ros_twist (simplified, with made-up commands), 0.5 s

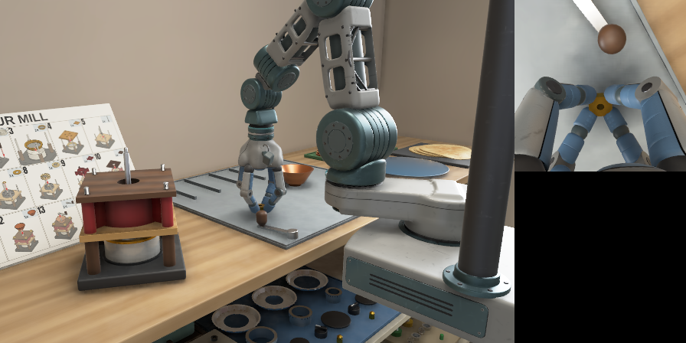R 471 63 38, 0 0 -100, 99 15 0, 20, tips 0 -19 157, 20 0 157, 0 20 157, -19 0 157. Base. Camera -265 817 397, 68 -69 -26, -71 -70 0

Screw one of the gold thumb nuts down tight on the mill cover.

twist: {linear: {x: 0.026, y: 0.117, z: 0.162}, angular: {x: 0.00, y: 0.00, z: 1.14}}
gripper: {position: 0.006}
thumb: {thumb_x: 0.000, thumb_y: 0.000, thumb_z: 0.000}
index: {index_x: 0.000, index_y: 0.000, index_z: 0.000}
middle: {middle_x: 0.000, middle_y: 0.000, middle_z: 0.000}
ring: {ring_x: 0.000, ring_y: 0.000, ring_z: 0.000}
cmd_vel: {linear: {x: 0.000, y: 0.000}, angular: {z: 0.000}}
